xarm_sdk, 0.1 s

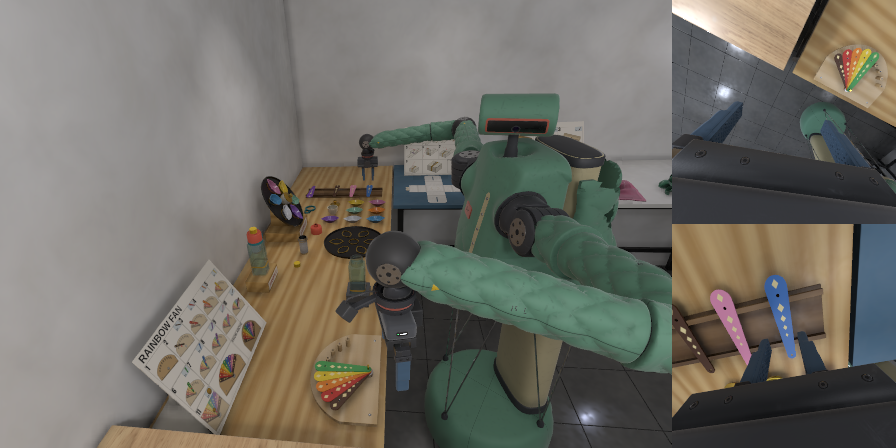R 355 -945 95, 0 0 -100, -98 22 0, 38. L 556 613 383, 0 0 -100, 0 -100 0, 110. Base. Camera 668 1115 934, -5 -88 -47, -99 9 -7
right.set_servo_cartesian([355.3, -945.1, 95.1, 180.0, 0.2, -102.7])
right.set_gripper_position(293)
left.set_servo_cartesian([555.6, 613.2, 383.0, -179.9, 0.1, 0.0])
left.set_gripper_position(850)
base.move(0.0, 0.0, 0.0)

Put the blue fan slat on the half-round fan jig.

right.set_servo_cartesian([351.9, -957.3, 81.3, 180.0, -0.1, -103.1])
left.set_servo_cartesian([555.6, 613.3, 383.1, -180.0, 0.0, 0.0])
base.move(0.0, 0.1, 0.0)
